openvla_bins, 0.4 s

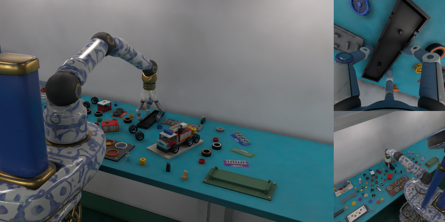R -88 30 1843, -3 92 38, -92 -18 36, 75, tips 0 -48 146, 38 22 146, -38 23 146. Base. Camera 757, 2 -92 -39

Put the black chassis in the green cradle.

128 128 128 128 128 128 88 128 137 127 120 123 126 137 122 125 128 128 128
